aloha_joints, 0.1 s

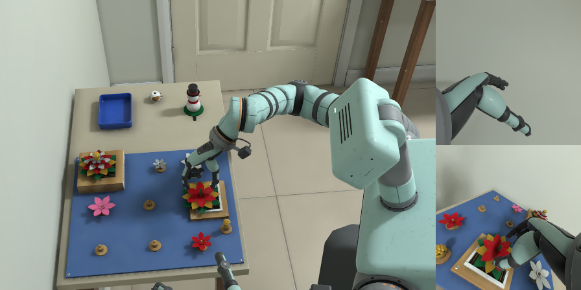R joints 70 52 -30 122 92 -101 88, 535 -79 862, -9 28 -96, 95 32 0, 32, tips 13 9 104, 13 70 105, 5 37 62. L joints 41 74 61 135 -147 96 -90, 410 364 1248, 77 -62 14, -59 -79 -18, 81, tips 13 10 103, 18 -89 104, 3 -90 105. Torso joints 97. Camera 280 731 1917, 17 -66 -73, -96 -26 1
[0.709, 1.299, 1.056, 2.364, -2.559, 1.680, -1.579, 1.00, 0.013, 0.010, 0.103, 0.018, -0.089, 0.104, 0.003, -0.090, 0.105, 1.228, 0.904, -0.526, 2.130, 1.601, -1.762, 1.537, 0.39, 0.013, 0.009, 0.104, 0.013, 0.070, 0.105, 0.005, 0.037, 0.062, 0.097]

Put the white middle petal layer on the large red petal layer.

[0.708, 1.298, 1.055, 2.366, -2.560, 1.679, -1.579, 1.00, 0.013, 0.010, 0.103, 0.018, -0.089, 0.104, 0.003, -0.089, 0.105, 1.210, 0.960, -0.477, 2.132, 1.611, -1.760, 1.598, 0.42, 0.013, 0.008, 0.104, 0.013, 0.071, 0.105, 0.005, 0.037, 0.063, 0.097]
